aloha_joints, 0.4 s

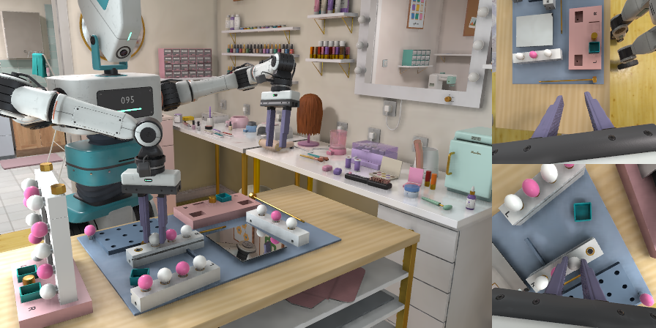R joints 108 35 -118 90 -75 73 -75, 505 -197 59, 0 0 -100, -82 -57 0, 27. L joints 111 59 -96 88 110 -91 -66, 501 305 206, 9 -23 -97, -99 11 -12, 47. Torso joints 364. Base. Camera 1273 -780 503, -61 74 -27, 77 64 1
[1.932, 1.023, -1.673, 1.542, 1.911, -1.588, -1.150, 0.37, 1.879, 0.611, -2.057, 1.579, -1.312, 1.272, -1.312, 0.21, 0.364, 0.000, 0.000, 0.000]

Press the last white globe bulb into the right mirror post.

[1.927, 1.012, -1.674, 1.526, 1.912, -1.588, -1.155, 0.37, 1.853, 0.594, -2.086, 1.558, -1.313, 1.231, -1.324, 0.00, 0.363, 0.000, 0.000, 0.000]
